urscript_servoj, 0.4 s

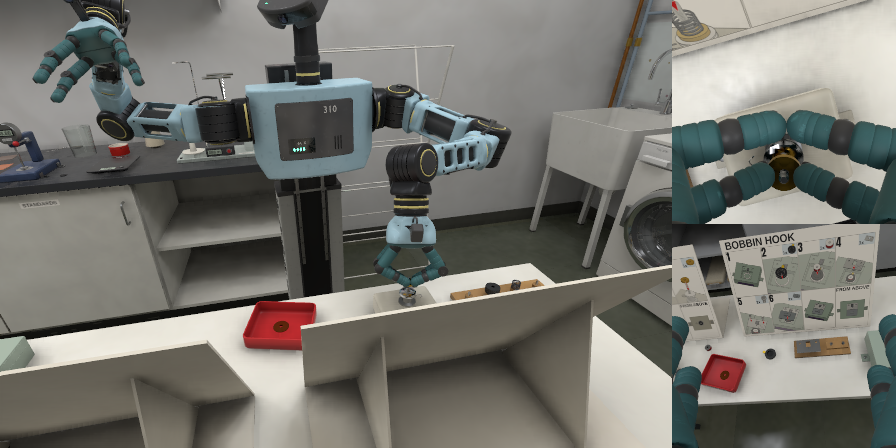R joints 97 120 -33 129 -66 81 -62, 316 -404 445, 86 1 -51, -7 -99 -14, 112, tips 19 -66 131, 19 66 131, -19 66 131, -19 -66 131. L joints 77 30 -77 95 -116 81 -46, 556 65 86, 34 -12 -93, -33 -94 0, 0, tips 19 9 106, 19 -7 106, -19 -13 109, -19 14 109. Torso joints 675. Base. Camera 1021 -173 485, -87 20 -46, 25 97 -4
servoj([1.6854, 2.0901, -0.5798, 2.2461, -1.1553, 1.4200, -1.0785]) # right
rq_move(0) # right
set_thumb([0.019, -0.066, 0.131]) # right
set_index([0.019, 0.066, 0.131]) # right
set_middle([-0.019, 0.066, 0.131]) # right
set_ring([-0.019, -0.066, 0.131]) # right
servoj([1.3358, 0.5228, -1.3461, 1.6558, -2.0246, 1.4179, -0.8076]) # left
rq_move(255) # left
set_thumb([0.019, 0.009, 0.106]) # left
set_index([0.019, -0.007, 0.106]) # left
set_middle([-0.019, -0.013, 0.109]) # left
set_ring([-0.019, 0.014, 0.109]) # left
set_torso([0.675])
set_base([0.000, 0.000, 0.0000])

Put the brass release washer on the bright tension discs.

servoj([1.3175, 0.5258, -1.3577, 1.6546, -2.0419, 1.3971, -0.8059]) # left
set_thumb([0.019, 0.009, 0.107]) # left
set_index([0.019, -0.007, 0.105]) # left
set_middle([-0.019, -0.007, 0.105]) # left
set_ring([-0.019, 0.008, 0.105]) # left
